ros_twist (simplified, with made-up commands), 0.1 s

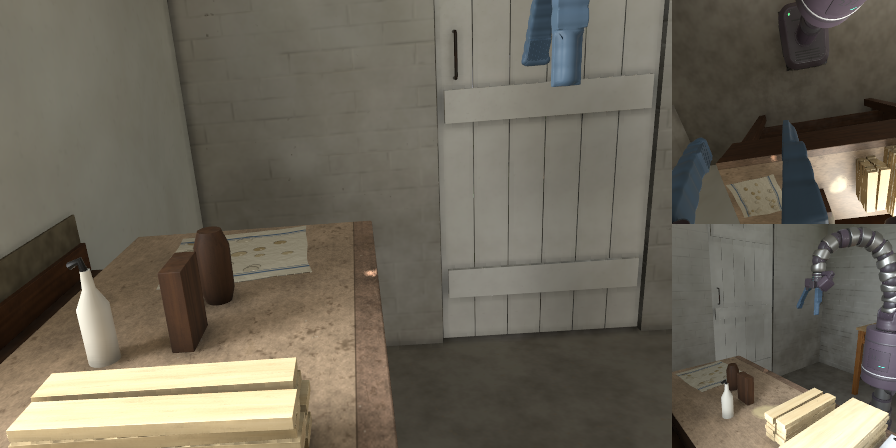R 417 -261 300, 0 0 -100, 0 100 0, 116. Camera 693 523 367, 5 -95 -30, -100 -2 -8

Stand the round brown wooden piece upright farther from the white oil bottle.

twist: {linear: {x: 0.011, y: -0.005, z: 0.005}, angular: {x: 0.00, y: -0.01, z: 0.00}}
gripper: {position: 0.105}
